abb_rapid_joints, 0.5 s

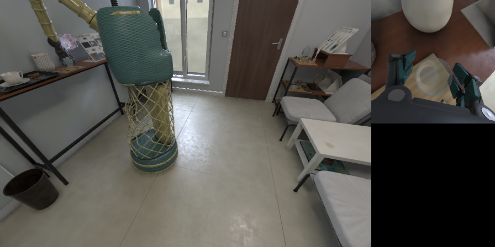R joints 140 11 -43 122 118 13 126, 444 -719 1062, -14 -55 -82, -97 24 1, 82. Torso joints 747. Base. Camera 389 1241 1409, -46 -66 -60, -81 58 -3
MoveAbsJ [139.7,11.0,-43.5,121.8,117.9,13.0,125.6], vmax, fine, tool0;
g_MoveTo 82.1;
Set_torso [747.2];
Set_base [0.0,0.0,0.0];

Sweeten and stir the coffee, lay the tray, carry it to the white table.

MoveAbsJ [139.6,11.0,-43.6,121.8,117.9,12.8,125.7], vmax, fine, tool0;
g_MoveTo 48.1;
